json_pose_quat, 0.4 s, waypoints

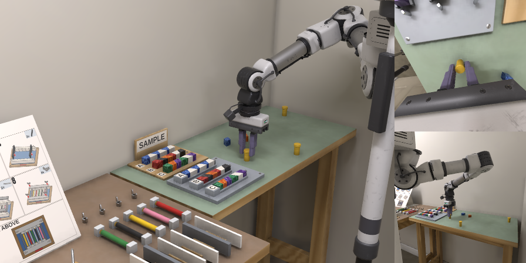R 600 131 33, 0 0 -100, 94 34 0, 23. Base. Camera -589 1162 701, 76 -54 -36, -57 -82 1
{"arm": {"position": [0.600, 0.131, 0.033], "rotation": [0.001, -0.573, -0.819, -0.001], "gripper": 0.023}, "base": [0.000, 0.000, 0.000]}

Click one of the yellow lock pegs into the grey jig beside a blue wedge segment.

{"arm": {"position": [0.600, 0.132, 0.041], "gripper": 0.018}}
